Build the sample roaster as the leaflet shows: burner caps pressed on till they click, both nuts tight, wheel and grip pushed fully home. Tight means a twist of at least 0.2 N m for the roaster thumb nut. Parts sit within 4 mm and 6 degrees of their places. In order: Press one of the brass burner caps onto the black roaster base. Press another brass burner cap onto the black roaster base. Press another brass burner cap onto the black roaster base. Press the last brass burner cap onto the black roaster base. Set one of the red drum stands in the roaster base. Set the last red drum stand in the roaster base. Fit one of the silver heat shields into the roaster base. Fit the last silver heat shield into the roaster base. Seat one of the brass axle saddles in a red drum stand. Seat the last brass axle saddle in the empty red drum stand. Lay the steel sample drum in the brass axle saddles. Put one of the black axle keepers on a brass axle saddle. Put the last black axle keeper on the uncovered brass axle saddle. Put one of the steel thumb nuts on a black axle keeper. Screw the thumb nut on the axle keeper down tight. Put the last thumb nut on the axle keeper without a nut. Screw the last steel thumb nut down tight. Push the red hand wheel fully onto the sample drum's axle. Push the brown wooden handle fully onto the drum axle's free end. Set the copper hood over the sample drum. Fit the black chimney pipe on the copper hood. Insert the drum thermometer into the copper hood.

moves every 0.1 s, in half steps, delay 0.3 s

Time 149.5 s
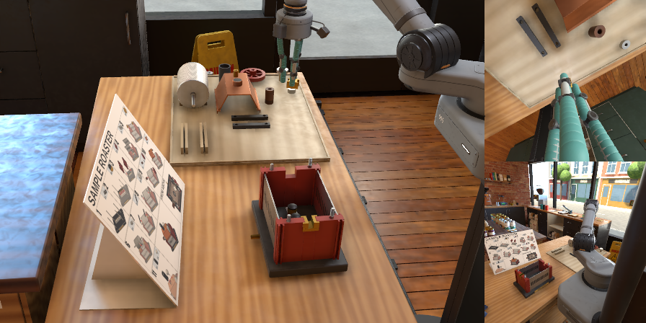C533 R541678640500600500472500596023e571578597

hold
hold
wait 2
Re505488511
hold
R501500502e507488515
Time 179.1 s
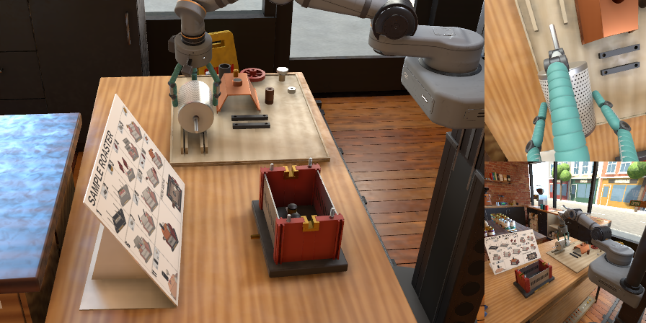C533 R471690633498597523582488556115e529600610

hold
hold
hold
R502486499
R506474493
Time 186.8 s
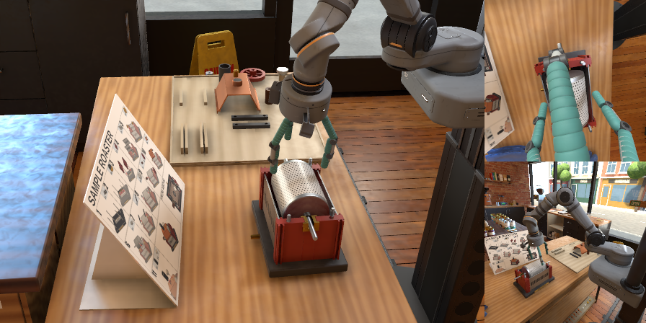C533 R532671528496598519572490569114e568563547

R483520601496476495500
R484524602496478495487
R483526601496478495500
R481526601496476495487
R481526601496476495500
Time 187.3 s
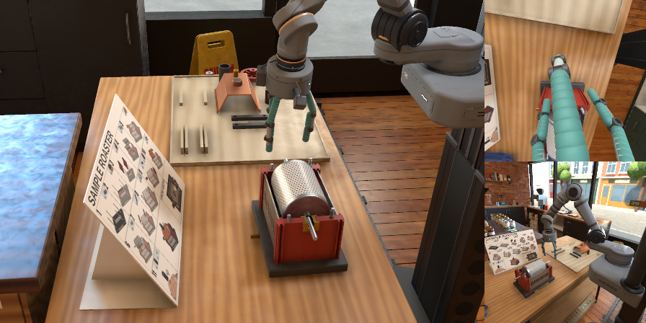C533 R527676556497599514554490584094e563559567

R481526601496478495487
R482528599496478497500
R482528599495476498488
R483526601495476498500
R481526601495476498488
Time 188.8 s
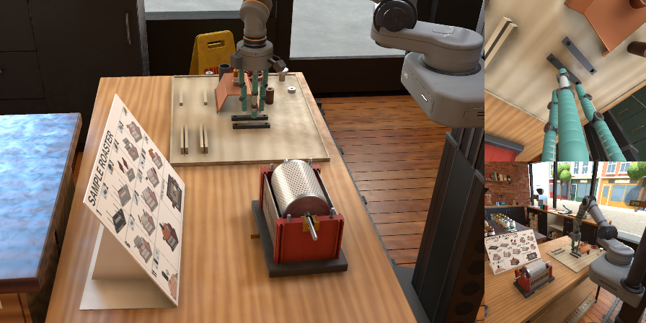C533 R513700633500600500493500600042e545577626

R500504500
R500502500
hold
hold
hold
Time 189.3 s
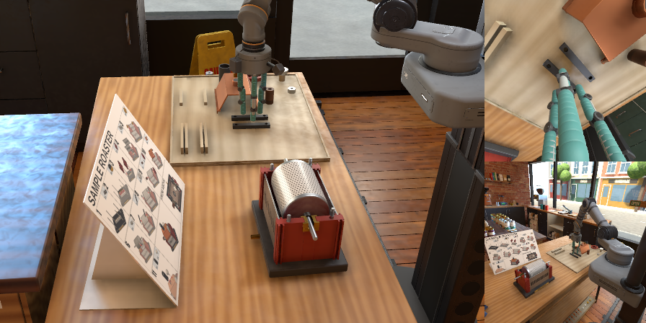C533 R513703634500600500492500600042e543579627

R500510500
R498520501
R498530501500498500500
R498534501
R500528500
R500516500
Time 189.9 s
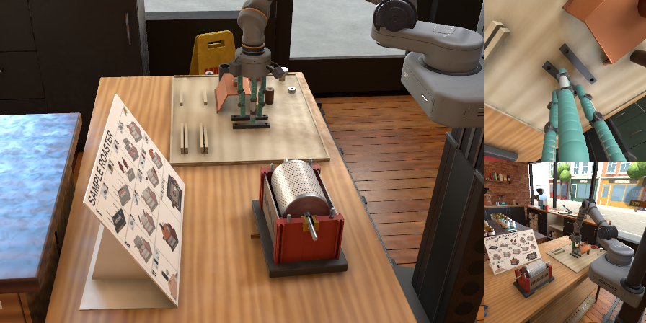C533 R513707634500600500491500600042e542582627

R497506499
R500502500
hold
R500500500501500502475
hold
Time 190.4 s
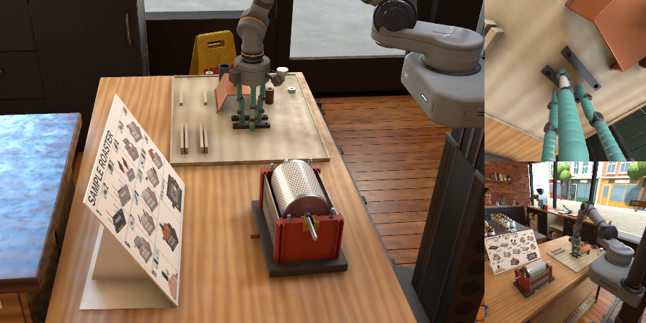C533 R512711634500600500491500600042e540585628

hold
hold
hold
hold
hold
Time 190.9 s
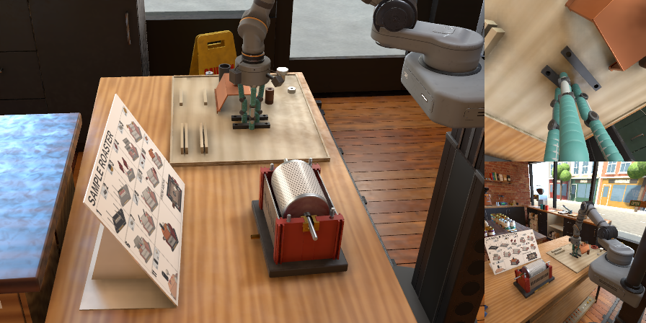C533 R512711634499600500491499600026e540585628

hold
R500492500
R501482497
R504470480
R508460456
R512456431
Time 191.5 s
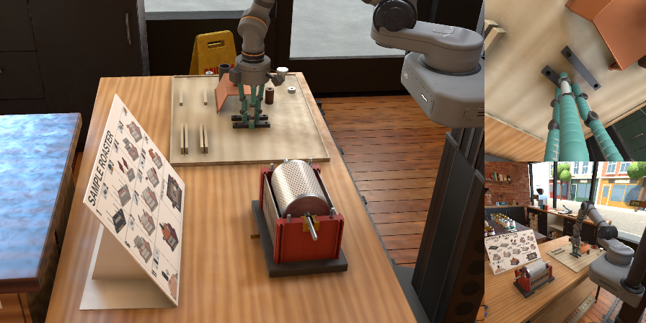C533 R512710634499600500491499600026e540585627

R515456414499498498500
R516458407
R517460404
R518460406e526470437
R517460404e529472440
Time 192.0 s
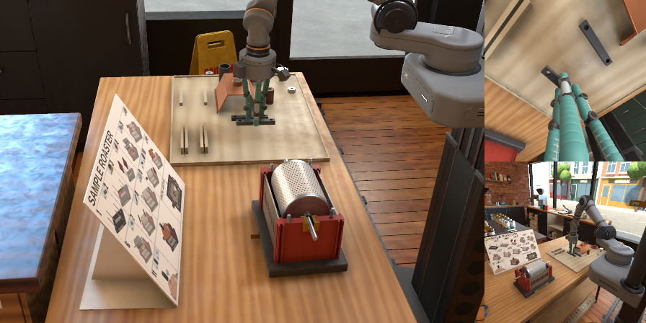C533 R516698615499600500490500600026e545572613

R517462404
R517464404
R515464405499498498500
R515462405
R516462402500498500500
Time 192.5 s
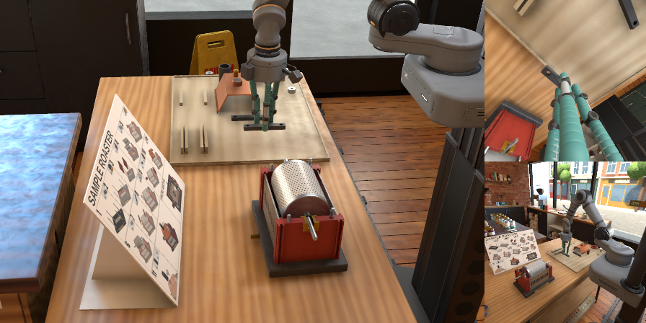C533 R521687588499600500490500600025e553564595

R517464404
R517464404
R516464402
R516464402
R515464405
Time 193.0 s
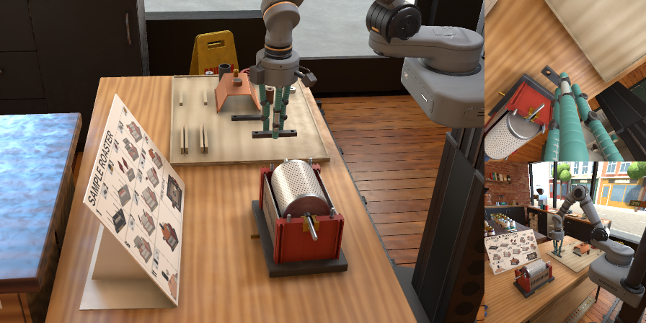C533 R525677561499600500489500599025e561560579

R515464405500498500500
R517464404
R517464404
R516466402
R516468402498498501500
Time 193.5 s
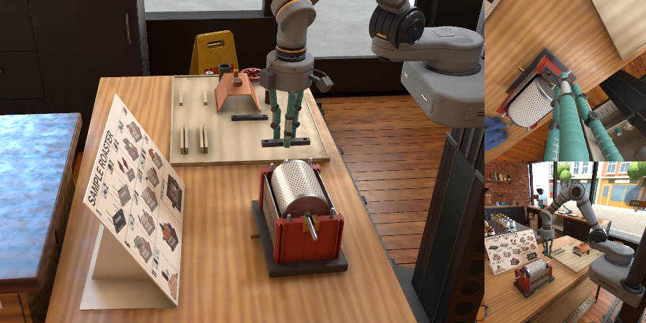C533 R530667534500600501488499599025e567559564

R517472399
R517478399
R516486398
R517502399
R516522407498498501500
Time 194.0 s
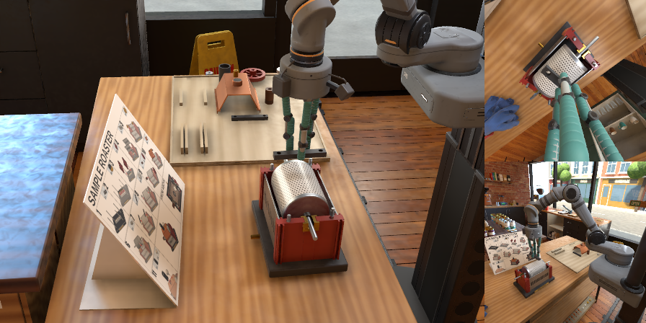C533 R535658507500600500487500599025e571562547

R510542436
R505554464
R500548487
R500536500
R499520503
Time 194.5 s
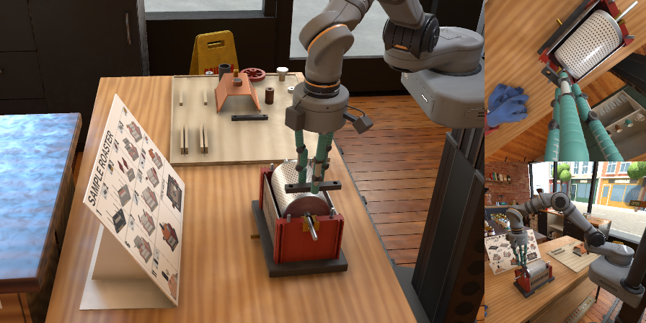C533 R538666486500600501487499599025e571572531

R499510503500500500500
R501506502
R500502500
hold
hold
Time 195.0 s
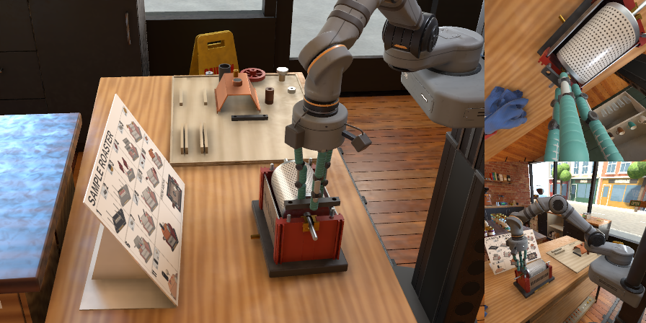C533 R538672486500600500487500599025e569574530

hold
R500500500
R500502500
R498504501
R498506501
R500508500
R500510500
R500510500
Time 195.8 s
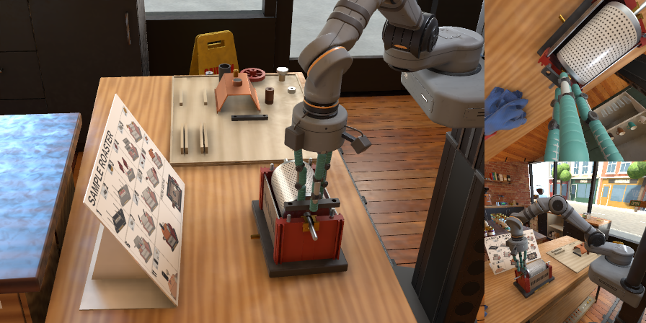C533 R538673486500600500486500599025e569575529

R500510500
R500510500
R500512500
R500512500
R500510500
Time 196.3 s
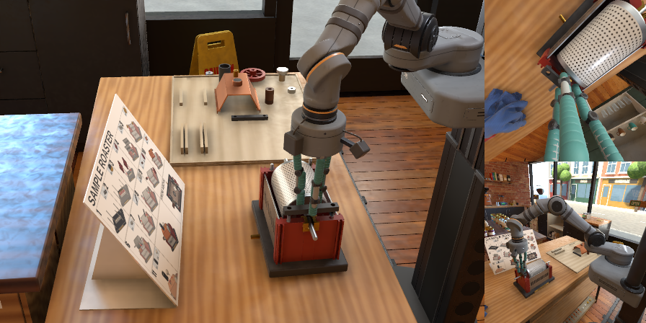C533 R538676486500600500486500599025e569576529

R501508502
R499506503
hold
R497502499
R499502498
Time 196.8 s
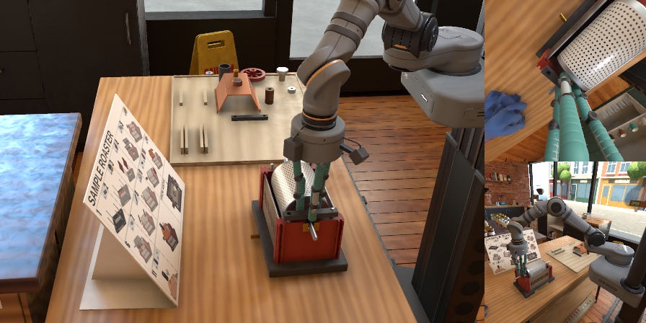C533 R538679486499600500487500599025e568577528

hold
R501502497
R502504499
R502506499
R500506500
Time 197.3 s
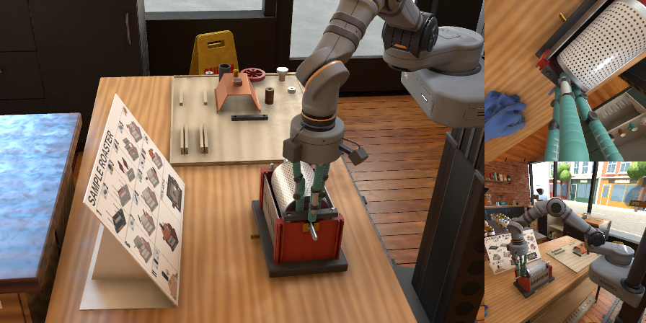C533 R538679486500600500486500599025e568578528

R498506501
hold
hold
R498502501500500500510
R500502500500500500504
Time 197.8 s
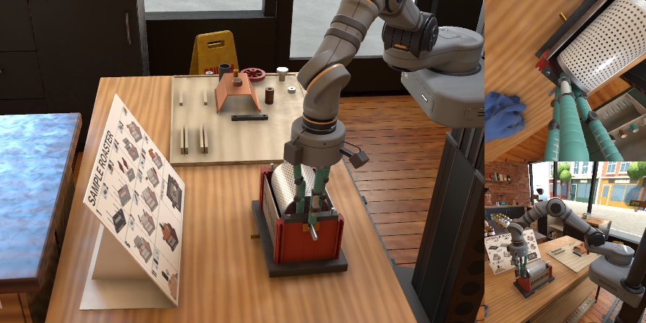C533 R538680485499600500486500599025e568578528

hold
hold
R500496500
R500488500
R500476500
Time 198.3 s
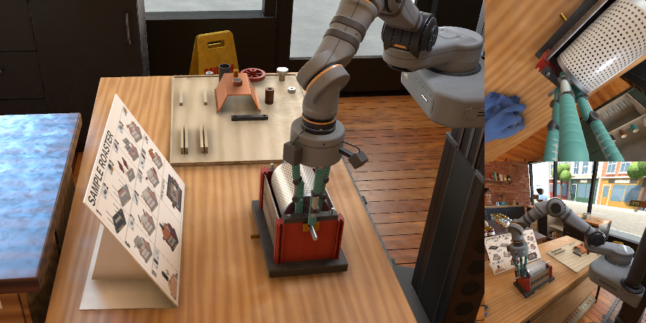C533 R538681486499600500486500599030e568578528

R500462500
R499450503
R499442507
R497438521
R490444555
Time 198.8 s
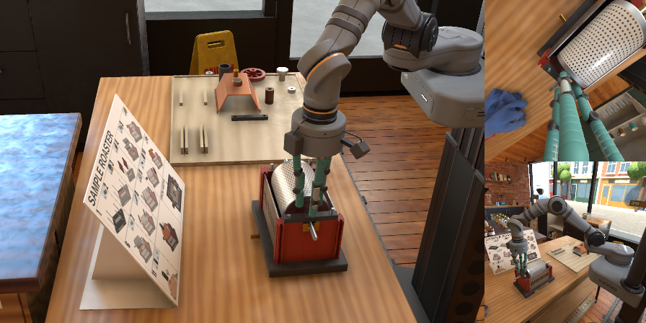C533 R538674486499600499486500599030e569576529

R485460586502502499503
R484480602502502499503
R484498607
R484512607
R482518608501502497500
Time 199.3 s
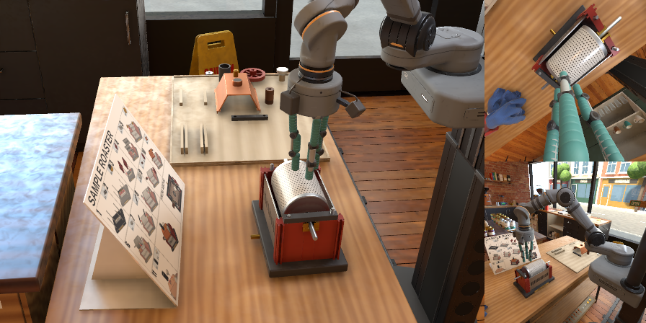C533 R535660503499600500487500599033e571563545

R482522608
R484526607
R483528605
R484528602500502500503
R483528605
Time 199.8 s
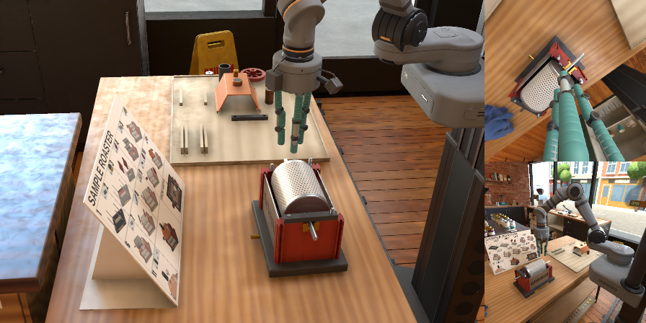C533 R530665533500600500488500599033e568558564

R483528605
R483528605
R485528604502502499500
R483528605
R483528605500502500503
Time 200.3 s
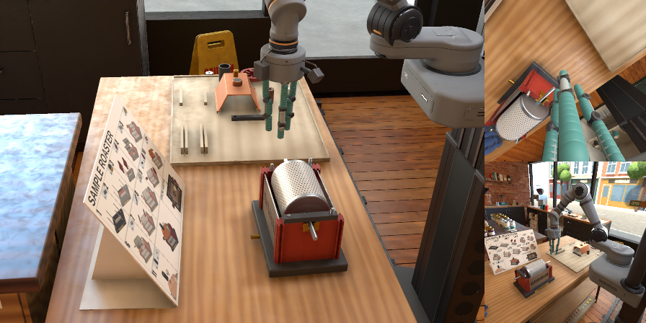C533 R526672559500600499489501599036e564558577

R485530604
R484528602
R483528605
R480528604
R483530605503502501500
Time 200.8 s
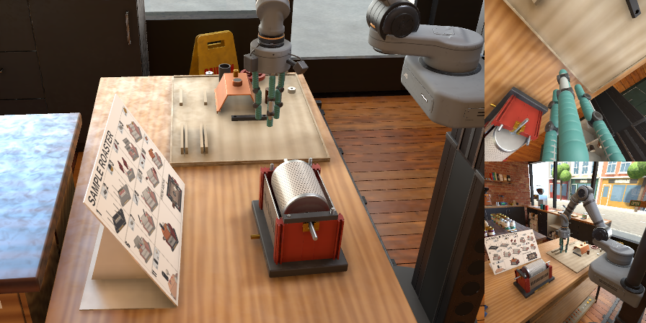C533 R521681588500600499490501599039e558560594

R483530605
R484530602501502502503
R484530602
R484532602
R484534598
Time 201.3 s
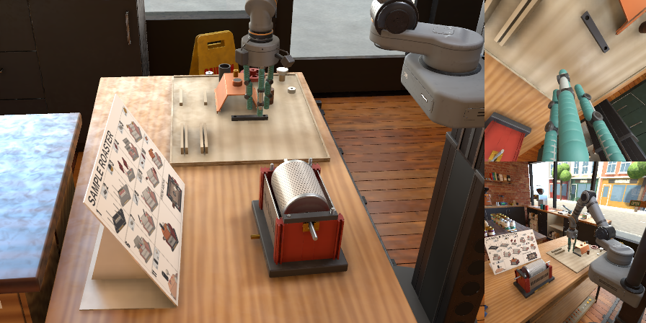C533 R516690620500600500491500600040e550568616

R486532584
R489528562
R492526539
R495522518
R499516507500502500500
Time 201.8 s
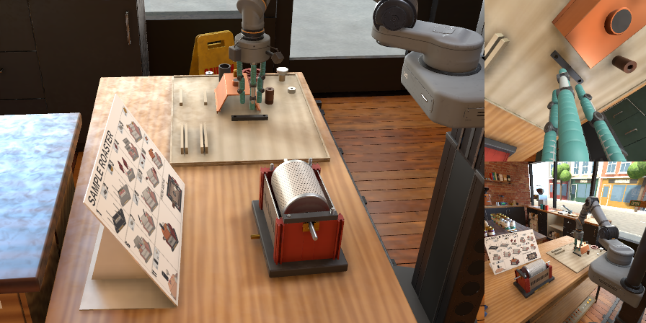C533 R512699644500600500491500600042e546578633

R499508503
R500504500
hold
hold
hold
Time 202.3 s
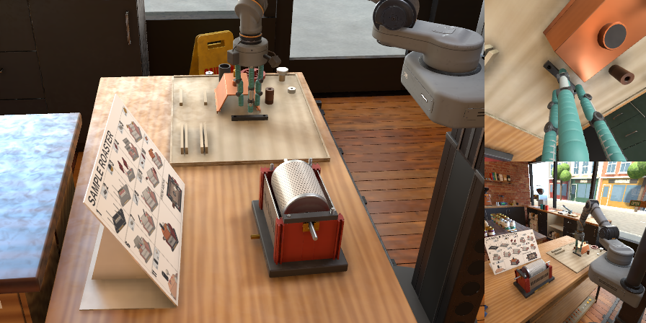C533 R511702647500600499492501600042e545582636

hold
R500506500
R500514500503498501500
R500520500
R500526500
R500528500
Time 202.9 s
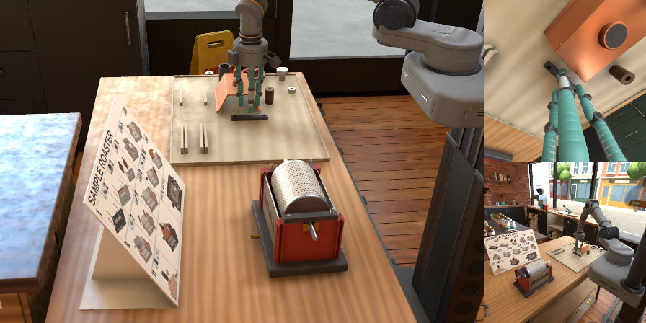C533 R512703647500600500492500600042e544583635

R500524500
R500518500
R500510500
hold
hold
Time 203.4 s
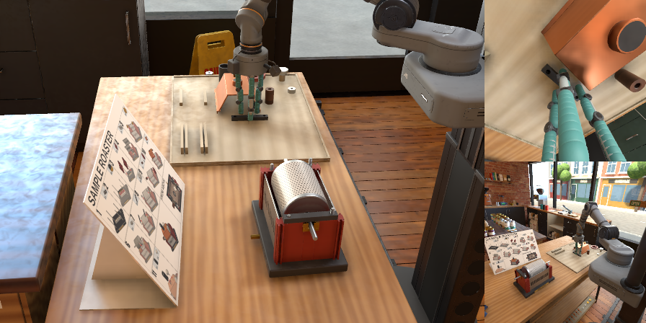C533 R512710647500600501491499600042e542587636

R500500500500500500475
hold
hold
hold
hold
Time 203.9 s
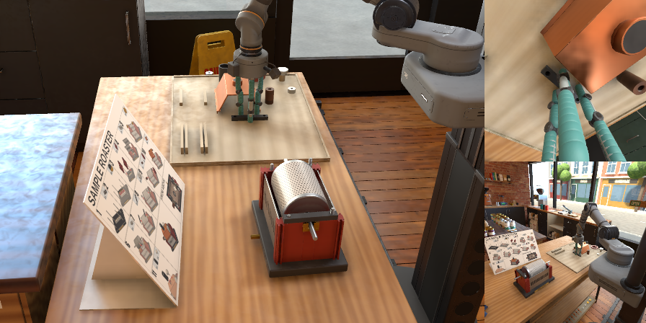C533 R512711647500600501491499600036e542588636

hold
hold
hold
R500492500
R501482497500502500500
R505470478500516500500
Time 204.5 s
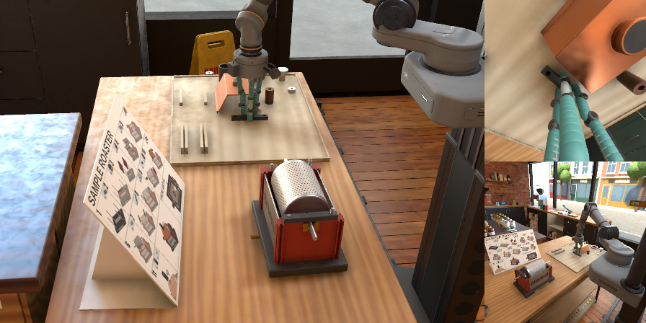C533 R511711647500600501491499600026e542588636

R508462456500532500500
R512462439500544500500
R512466431499552498500
R513468428499556498500
R513470428499556498500
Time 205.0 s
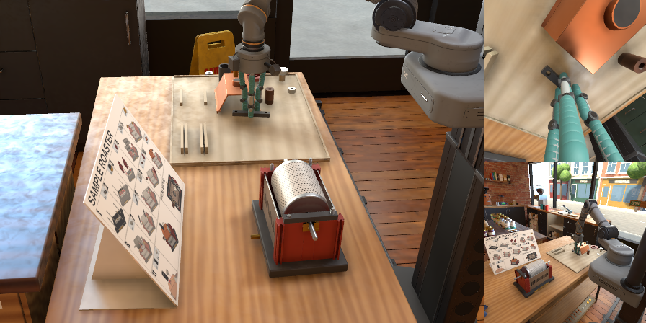C533 R513703639499600501513499599025e544579629

R513470428500556500500
R514472425500556500500
R514472425499556498500e515476451
R513474428499556498500
R514474430497556499500
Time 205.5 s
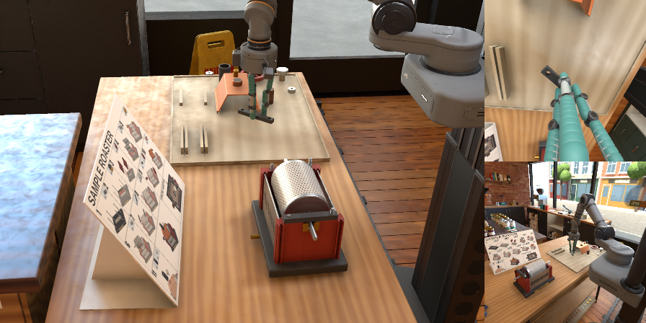C533 R517695618499600501562500578025e547570613

R513474428498556501500
R514474425500556500500
R514474425501556497500
R513474428499556498500
R513474428500556500500
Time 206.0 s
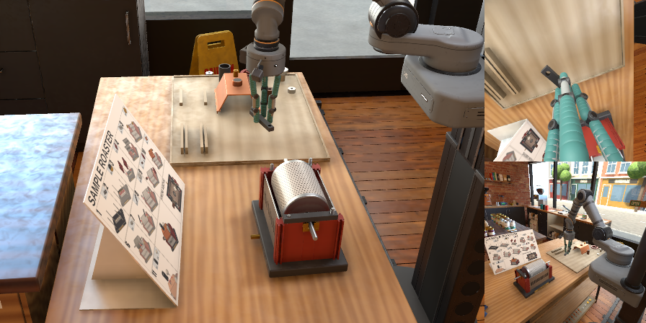C533 R520688598499600500594501535025e552564599

R515474427500556500500
R514474425500556500500
R513474428500556500500
R513474428500556500500
R513474428499556498500
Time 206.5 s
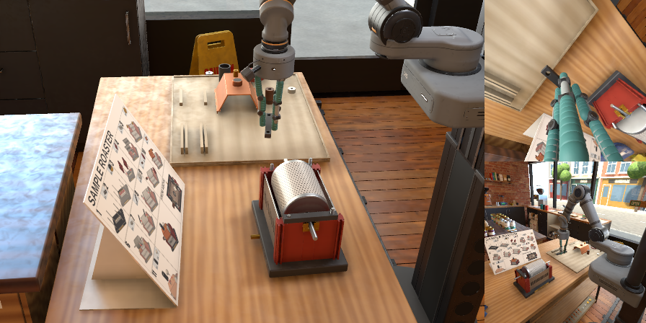C533 R524680577499600500598501482025e558559584

R512476426499554498500
R512476426500556500500
R513476428500556500500
R513476428500556500500
R514478430500554500500
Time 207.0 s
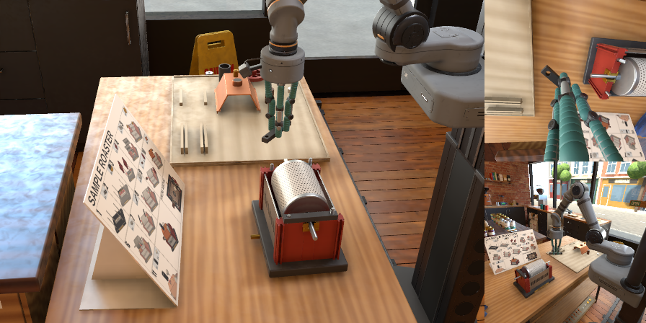C533 R527674559500600500579500438025e564557573

R511484442500542500500
R507490459500530500500
R505492467500526500500e514502469
R503492468498524501500e523506454
R506494466500522500500e530512446
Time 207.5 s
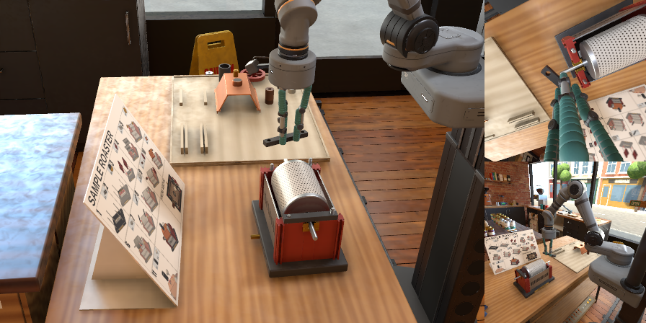C533 R531668540500600500540500408025e571556560

R507498468503522501500e532520445
R506502471503520501500e535528448
R505506478501518502500e533534458
R503516492501512502500e518530476
R502524499e506522489
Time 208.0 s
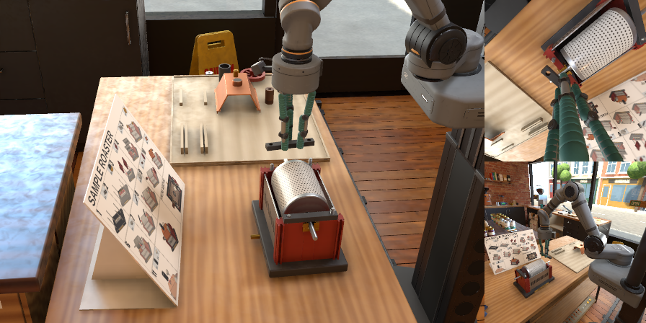C533 R532668531500600499519499402025e578561547

R498520501
R498512501
hold
hold
hold
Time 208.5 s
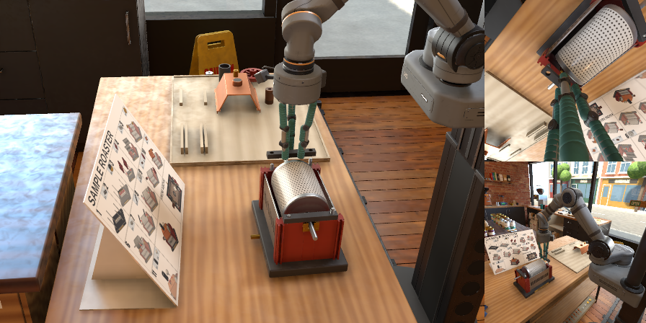C533 R532672530499600499513499401025e580566544

hold
R501500502
R503502501
R504504503502500499500e503508496
R503504501e505508496
R500504500e501506497
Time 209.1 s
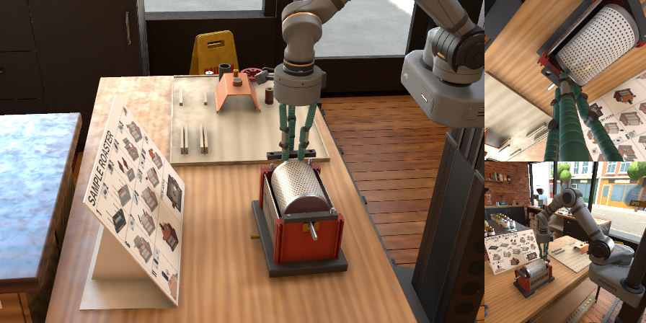C533 R533673530499600499513499401025e580566544

R500508500
R500510500
R500510500
R500510500
R500510500
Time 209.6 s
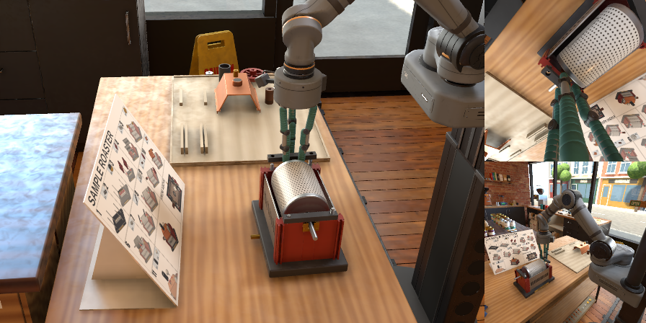C533 R533675531500600500513500401025e580568543

R500510500e504510498
R502512499e505512497
R500510500e504510498
R498506501e497506499
R499504503
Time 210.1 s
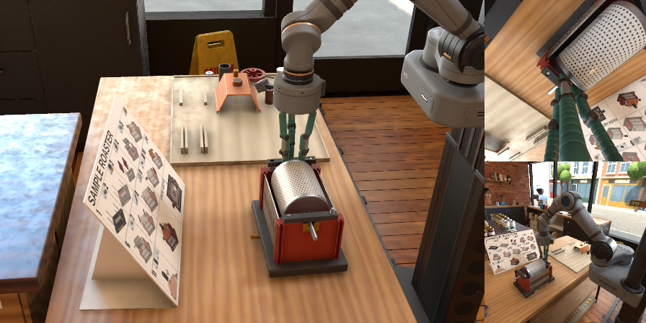C533 R533678530500600500513500401025e579570543

R498502501
R499502498
hold
R501502497
R502502499
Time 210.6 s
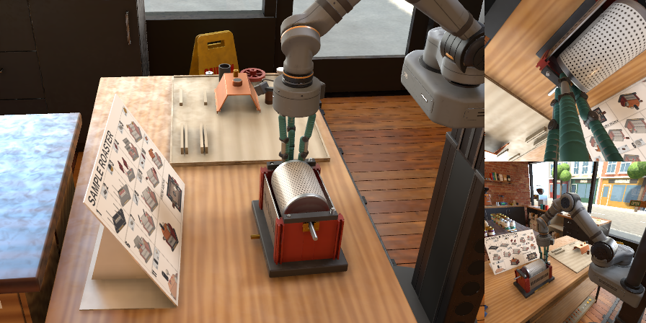C533 R533679531500600500513500401025e579571542

R503502501
R503504501
R500508500
hold
hold
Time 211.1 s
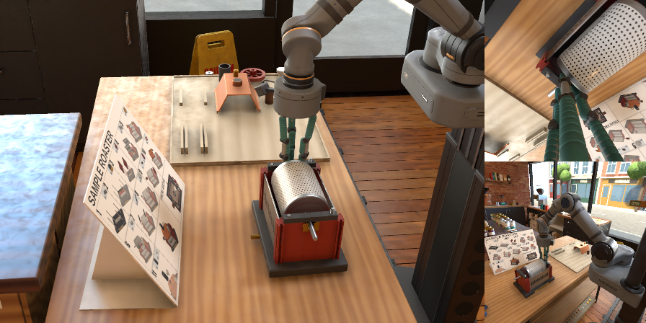C533 R533680530499600500513500401025e579571542

R500504500500500500510
R500504500500500500504
hold
hold
R499498498
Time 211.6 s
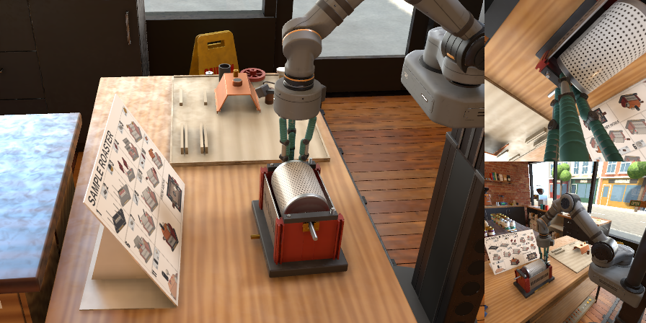C533 R533681531499600500513500401029e579572542

R499492498
R500482500
R500468500
R501456502500498500500
R500458515500492500500
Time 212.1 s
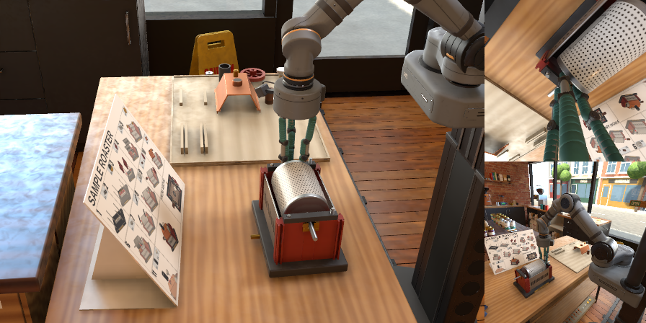C533 R533679530500600500513500401030e579571542

R502468532500482500500
R505486559499466498500
R506500583499452498503
R507508596500448500503e500490547
R507512596500446500500e500494547
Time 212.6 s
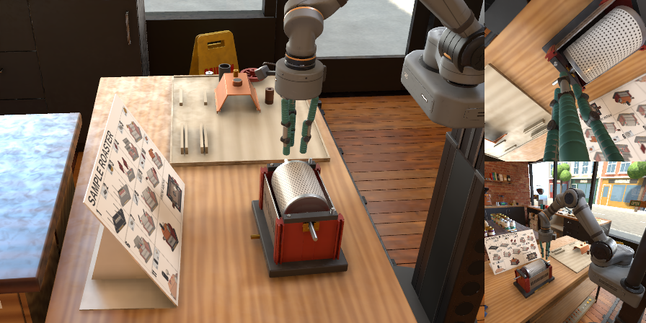C533 R533670535499600500524500403030e583566545

R511514594500444500500e493498547
R510514597500444500500
R508516598502444499500
R508516598502444499500
R509516595500444500500
